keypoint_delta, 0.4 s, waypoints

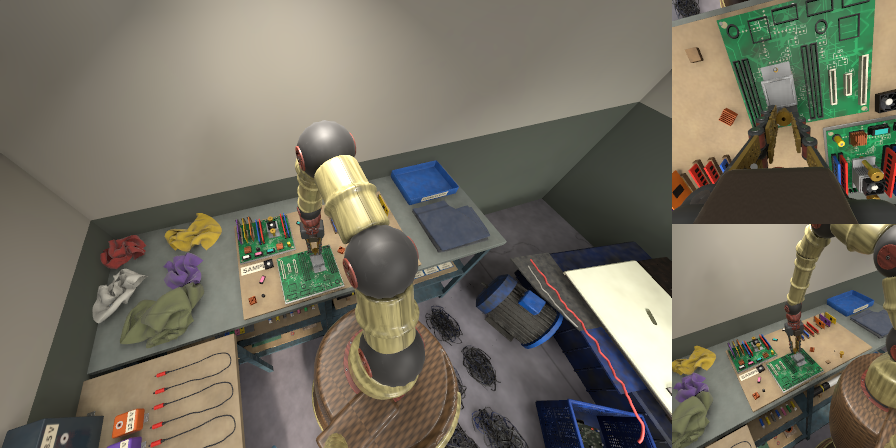R -90 951 554, 0 100 0, -99 0 -15, 22. Base. Camera 1044, 0 81 59, 100 0 0

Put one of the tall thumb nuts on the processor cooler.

R499506500479499497522499503 B500500500
